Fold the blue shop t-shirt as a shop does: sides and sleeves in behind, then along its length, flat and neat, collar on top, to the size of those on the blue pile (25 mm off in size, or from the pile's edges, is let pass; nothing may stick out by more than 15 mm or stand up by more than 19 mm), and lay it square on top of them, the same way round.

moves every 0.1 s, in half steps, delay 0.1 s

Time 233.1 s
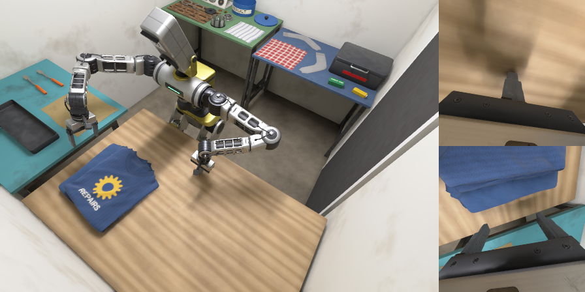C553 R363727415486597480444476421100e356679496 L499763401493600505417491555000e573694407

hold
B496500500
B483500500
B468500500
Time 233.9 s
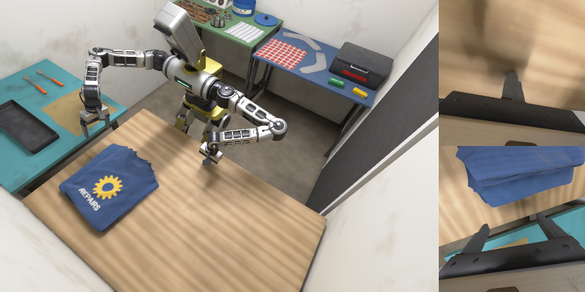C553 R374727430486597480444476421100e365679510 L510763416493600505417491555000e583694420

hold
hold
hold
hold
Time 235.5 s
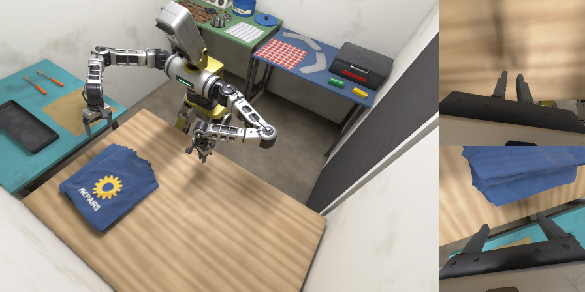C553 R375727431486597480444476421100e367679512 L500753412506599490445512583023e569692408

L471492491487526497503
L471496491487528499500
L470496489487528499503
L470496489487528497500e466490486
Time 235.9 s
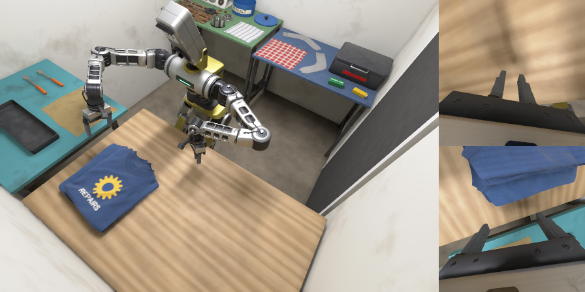C553 R375727431486597480444476421100e367679512 L494751410506598480464521591029e561692403

L470496489487528497500
L470494489485528500500
L470494489485528500505
L470494489487528499500
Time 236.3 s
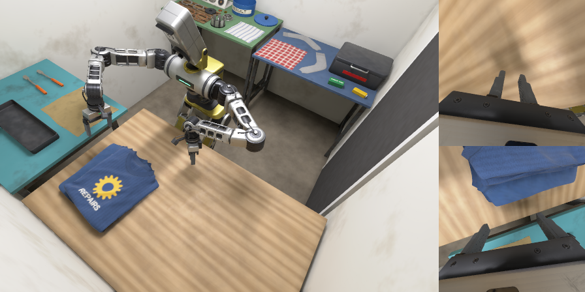C553 R375727431486597480444476421100e367679512 L487750407501595467487533594034e553690400

L470496489487526497503
L470496489487526497500
L470496489487528499503
L470494489487528499500
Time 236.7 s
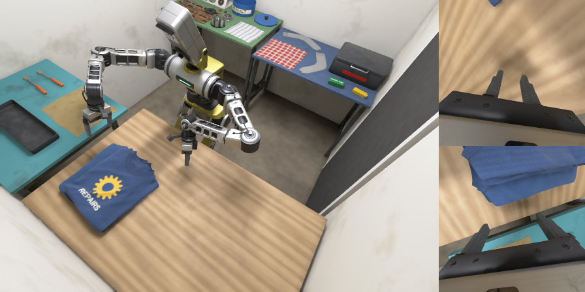C553 R375727431486597480444476421100e367679512 L481749405497591460504540591040e549690399

L471496491485528500500
L471500491486528503500
L473504490487528507503
L473506490488526509500
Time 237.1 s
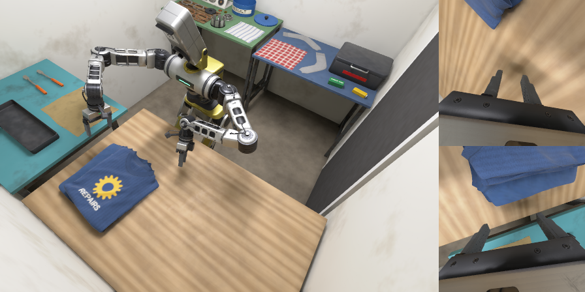C553 R375727431486597480444476421100e367679512 L474749402484586452524551583043e547690398

L473506490488526509500
L472506488488528509500
L473506490487528507503e513504501
L473506490487526507500e513502501
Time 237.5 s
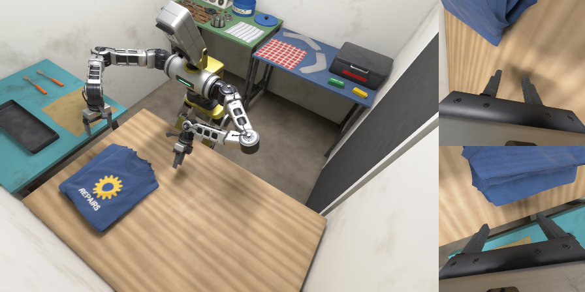C553 R375727431486597480444476421100e367679512 L468750399469580449537560571046e550692399

L472506488488526509500e515502502
L474508488488528509500e518506506
Re500500500 L473506490488528509503e518510506
L473506490490528509500
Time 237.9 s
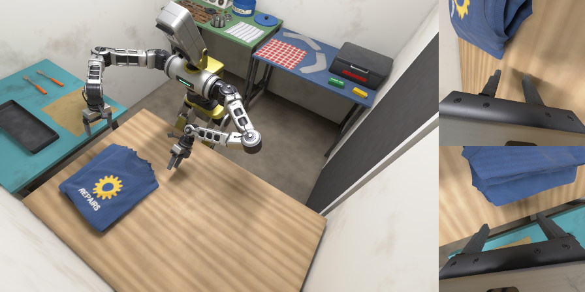C553 R375727431486597480444476421100e367680513 L463752397456574449545568558049e552693399

L473506490488528509500
L475508490488526509500
L475506492489524507500
L484504494493516504500
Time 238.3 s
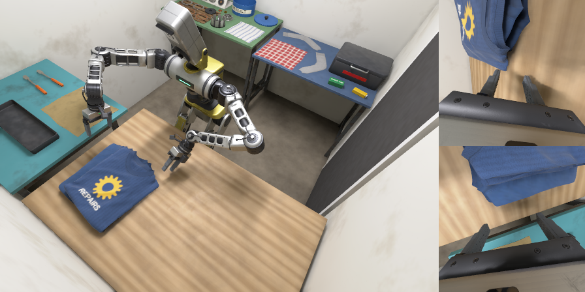C553 R375727431486597480444476421100e367680512 L457753395441566453551575542049e555695401

hold
hold
hold
L488498495502498500510
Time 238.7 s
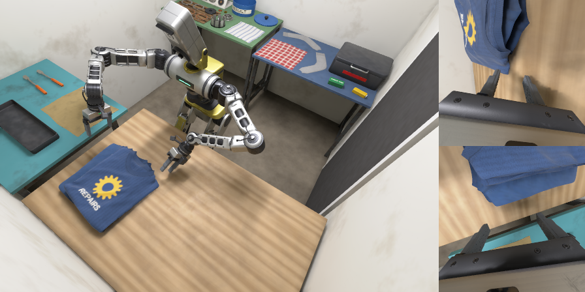C553 R375727431486597480444476421100e367680512 L456753394439564455552576538049e556695401

L477498489503496497519
L470500489505494495500
L472500488505494495508
L472500488503494497500
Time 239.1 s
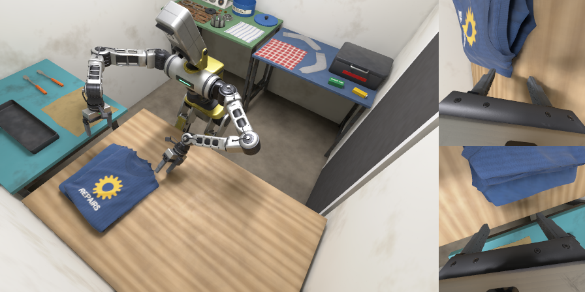C553 R375727431486597480444476421100e367680512 L450753392442568454553574542076e549694398

L472498488503496497509
L473500490503496495500
L474500488503496495500
L479502489501496498500
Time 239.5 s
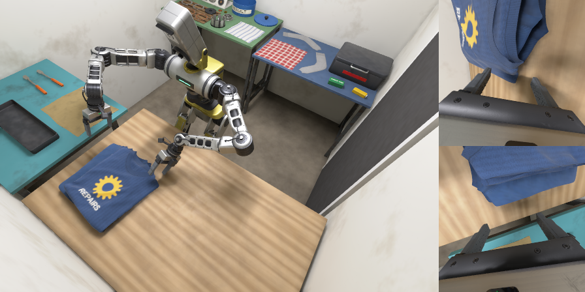C553 R375727431486597480444476421100e367680512 L445753389445570454554571545085e543694397

L483504488e479496497
L485506489500498500500e485498498
L485504489e485496498
L485506489e485498498
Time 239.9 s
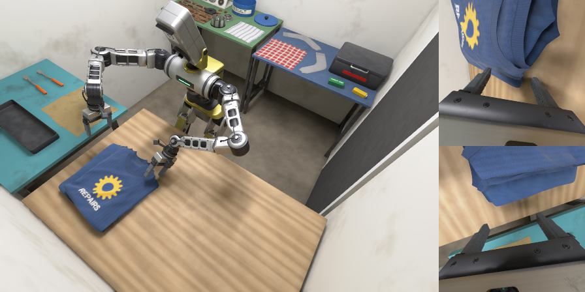C553 R375727431486597480444476421100e367679512 L441754387447571454553571547085e538693396

L487504489500498500500e485500500
L492502492e492504500
hold
hold
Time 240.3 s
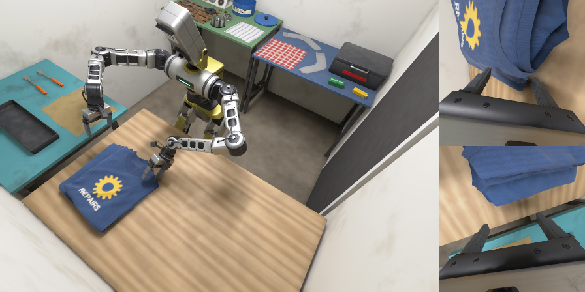C553 R375727431486597480444476421100e367680512 L439755385447571453553571547085e535693396

hold
L498502499500498500500
L495502497500496500500
L493502496500494500500
L493504496500494500500
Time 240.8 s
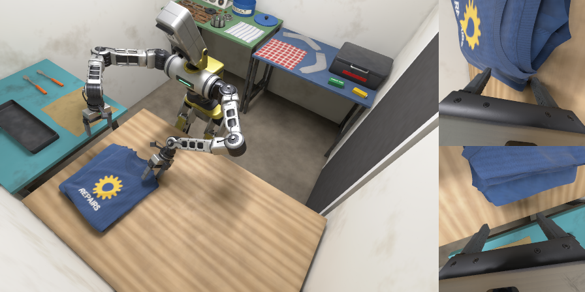C553 R375727431486597480444476421100e367680512 L439755384448571452552571548085e534694396

L494504493
L491504490
L488504486
L488502486
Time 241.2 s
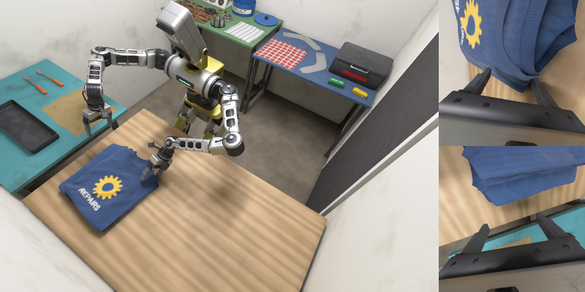C553 R375727432486597480444476421100e367680512 L438755383450571451551570550085e532694395

L490502486
L491502488499500502500
L494498491497500505500
L495494495497500505500
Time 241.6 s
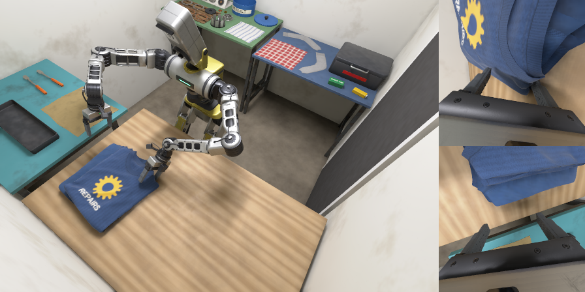C553 R375727431486597480444476421100e367680512 L436755381450571451551570550085e531694395

L497490497497500505500
L500488498497500503500
L500488498497500503500
L500488498495500505500
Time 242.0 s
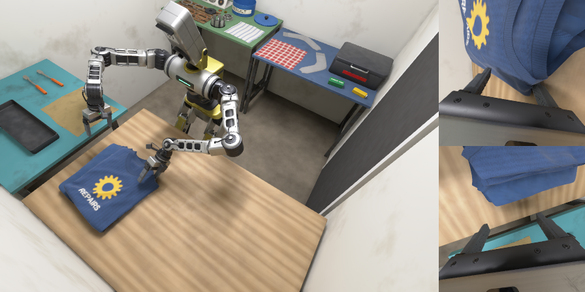C553 R375727431486597480444476421100e367680512 L435753380448569450549573548085e532694395

L500490498495500505500
L500492498495498505500
L500492498495498505500
L500490498495498505500
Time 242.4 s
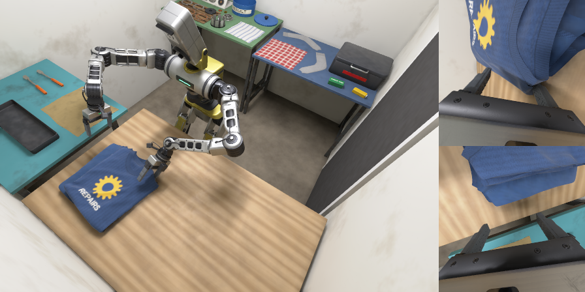C553 R375727431486597480444476421100e367680512 L435751380445564447546577545085e533695395

L500490498495498505500
L500492498495498505500
L500494498
hold
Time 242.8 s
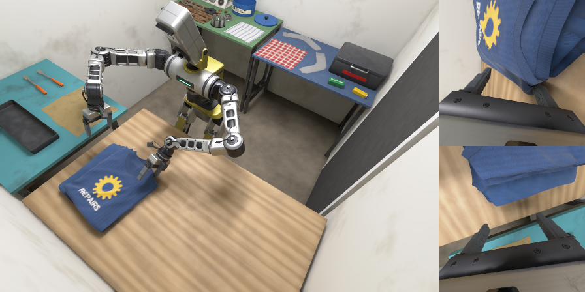C553 R375727431486597480444476421100e367680512 L435749379444561444542579543085e534695396

hold
hold
L503504503501502498500
L506508509503502495500
L507508511505502495500
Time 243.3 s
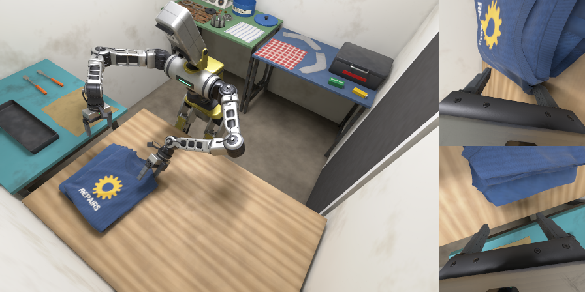C553 R375727431486597480444476421100e367680512 L435749379444561444543579543085e534695396

L507508511505502495500
L509508510505502495500
L509508510504500493497
L508508508506498492500
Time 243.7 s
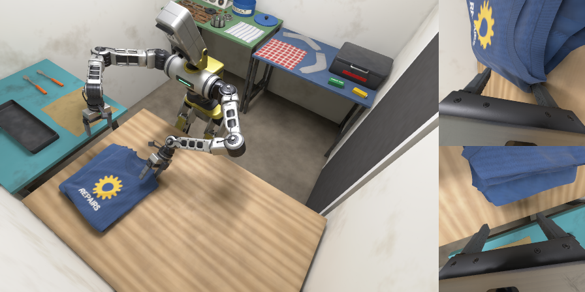C553 R375727431486597480444476421100e367680512 L437751382445565447547576545085e534694396

L511510510510496489496
L514512507512494489500e491486498
L512510507512494489497
L512510507512494489500
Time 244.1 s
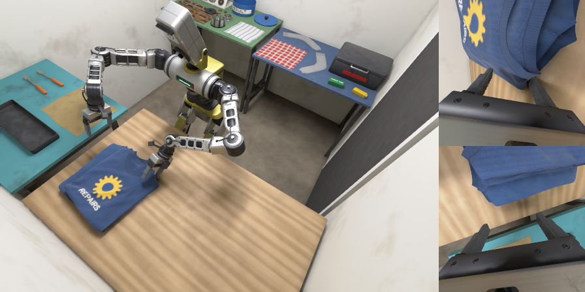C553 R375727431486597480444476421100e367679512 L439753384452572450550569552078e533693395

L512510507512492489500
L509510504513492486500
L506508499517492485496
L505506495518492483500
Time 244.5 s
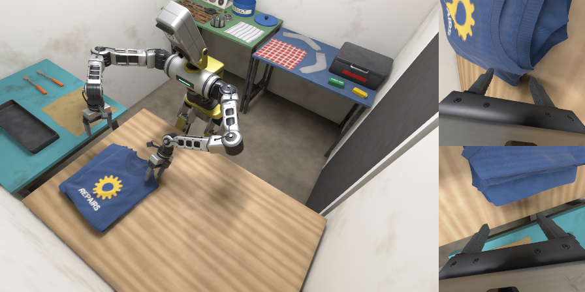C553 R375727431486597480444476421100e367679512 L442755385461580455553559561075e531691395

L503506495520490483500
L501506496521490484500
L503506495519492485497
L505506495518492483500
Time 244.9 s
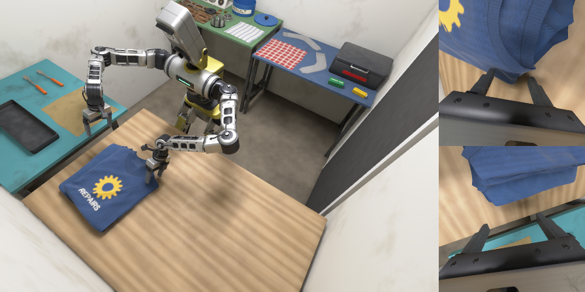C553 R375727431486597480444476421100e367679513 L442757384474590466554543572071e526689395

L503506495519492485500
L501504498512494491500
L500502500
hold
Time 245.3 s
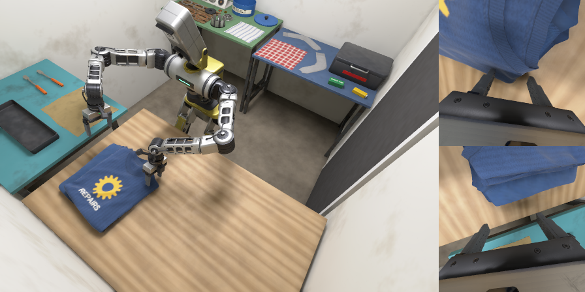C553 R375727431486597480444476421100e367679513 L443758383485596477554528580068e522689395

hold
L499506496503500497503
L496510493509500494505
L492512494511500493500
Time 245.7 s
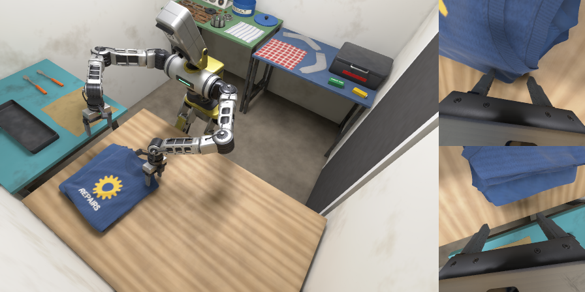C553 R375727431486597480444476421100e367679513 L443759383486597479554525580073e520690396

L492512494509500494500
L494512493509500494500
L494512493509500494500
L495510495509500494500
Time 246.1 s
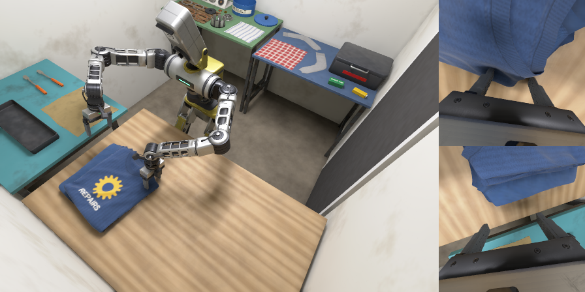C553 R375727431486597480444476421100e367679513 L441761381491599486555516582073e516692396

L497508497507500496503
L500506498503500497503
L500506498503500497494e490498500
L497506497e492496502
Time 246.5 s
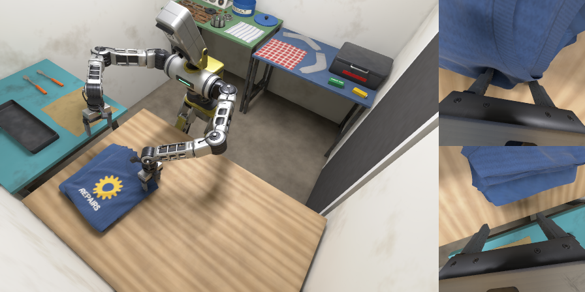C553 R375727431486597480444476421100e367679513 L441762381493599491555512583076e514693396

L497504495500500500494
L497502495
L497502495498500500495
L497502495
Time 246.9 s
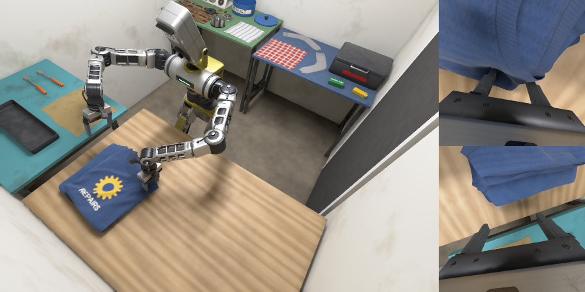C553 R375727431486597480444476421100e367680512 L440763380494599491555511583064e513692397

L497502495498500500490
L497502495498500500490
L497502497499500502497
L497502495499500502500
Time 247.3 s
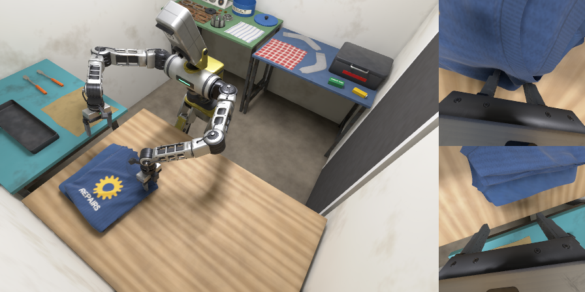C553 R375727431486597480444476421100e367680512 L439763379493599489555513582049e513692397

L497502495496500501493
L495502495496500501500
L495502495499500502496
L496502493499500502500
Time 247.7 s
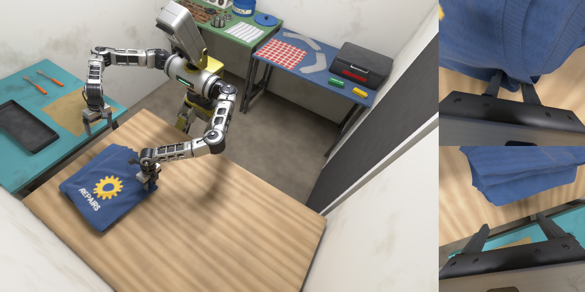C553 R375727431486597480444476421100e367680512 L439763378492599487555515582039e513692397

L497502495497500503493
L497504495497500503500
L497504495497500503496
L497504495496500501500
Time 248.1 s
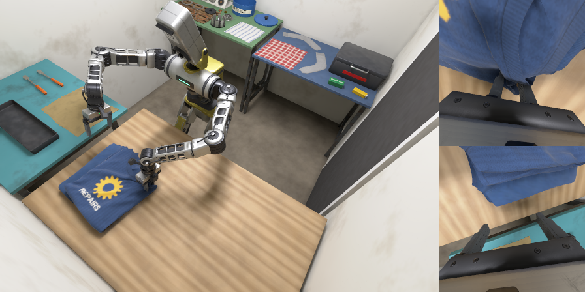C553 R375727431486597480444476421100e367680512 L438763376489598485555518582029e513693397

L497504497496500501495
L497504495497500503500
L497504495497500503490
hold
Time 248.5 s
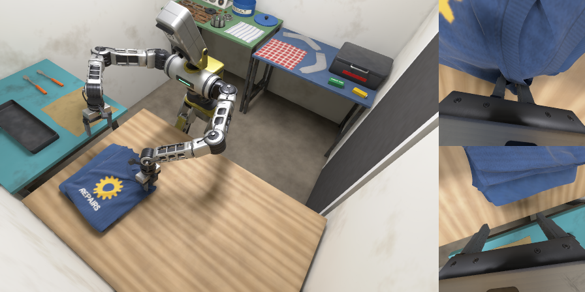C553 R375727431486597480444476421100e367680512 L437763375487598482554522581014e513693397

L498504499500500500493
L498504499500500500493
L498506499
hold
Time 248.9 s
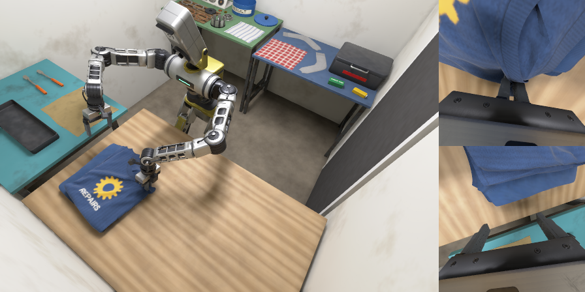C553 R375727431486597480444476421100e367680512 L437762375487597481554523581009e513692397

hold
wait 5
L505500503496500501500
L510494506493500504500
L514490507491500506500
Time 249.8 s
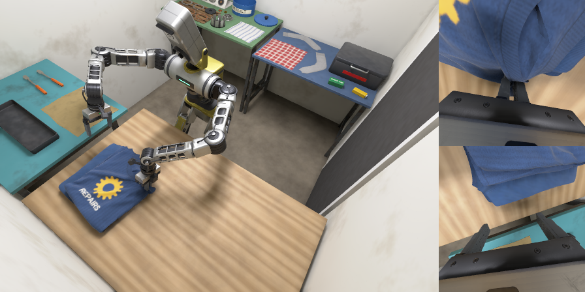C553 R375727431486597480444476421100e367680513 L437762375486597479554525580008e515692396

L515486509491500506500
L516484513489504507500
L518486514490508509500
L519488512490510509500
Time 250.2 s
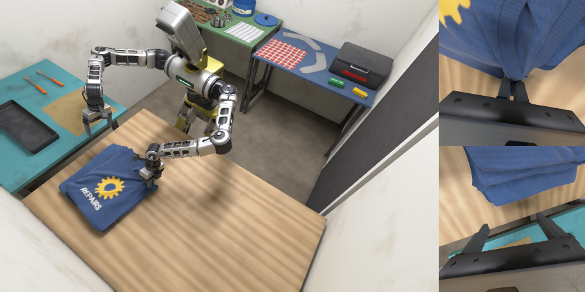C553 R375727431486597480444476421100e367680513 L440760377482595473553533578008e520690396

L519488512490510509500
L520488514490508509500
L520488514489508507500e533490500
L520488514489510507500e535488501
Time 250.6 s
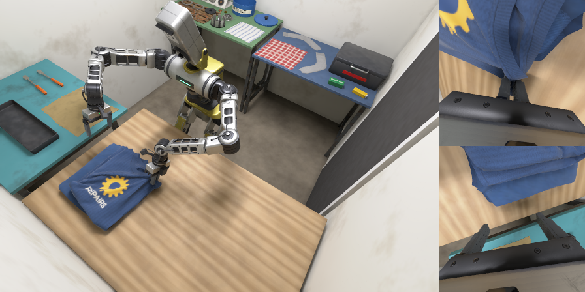C553 R375727431486597480444476421100e367680513 L444757380474591467556542571008e529689395

L517486512490510509500
L512492507
hold
hold
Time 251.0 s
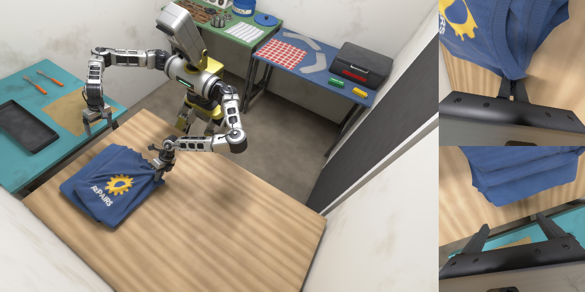C553 R375727431486597480444476421100e368680512 L448754382467587462558550565008e535688396

hold
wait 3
L498494499492502508500
L495486497484502516500e518500500
L497484495480502519500
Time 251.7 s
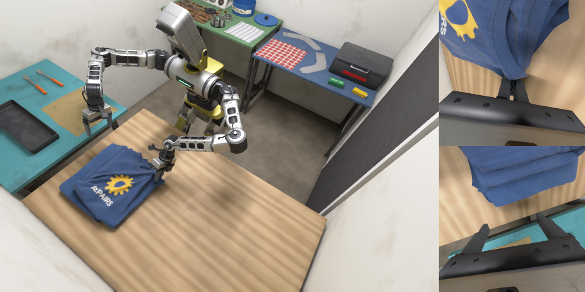C553 R375727431486597480444476421100e368680512 L447754382465585461557552563008e536688396

L495482495478502520500
L495486495480502519500
L495482495481502521500
L495482497481502521500
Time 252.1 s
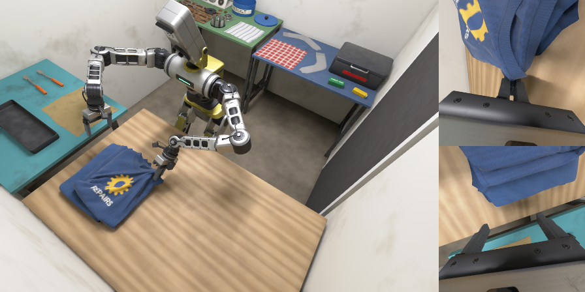C553 R375727431486597481444476421100e367679513 L446751381454572449549569553008e540690396

L495484495480502519500
L493482496480502519500
L495482495478502520500
L495484497479502522500
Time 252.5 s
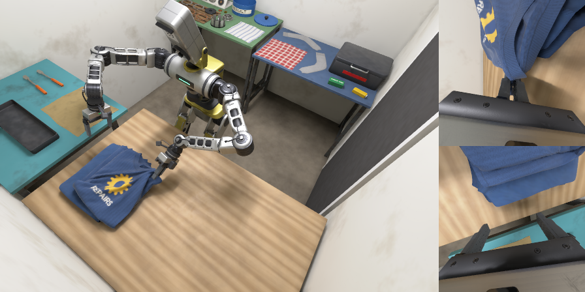C553 R375727431486597480444476421100e367679513 L445747380443556440539583541008e543694397

L495484497482502519500
L498490499488500511500
hold
hold
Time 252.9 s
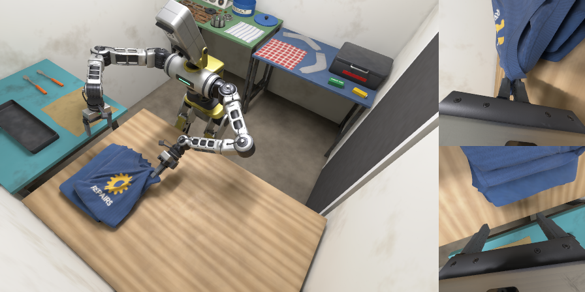C553 R375727431486597480444476421100e367679513 L444744379437541434529591529008e545699398

hold
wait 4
R511502501497500503497 L498494500
R519504503491500506495 L497490503e493490498
R524506504489498507500 L495488505
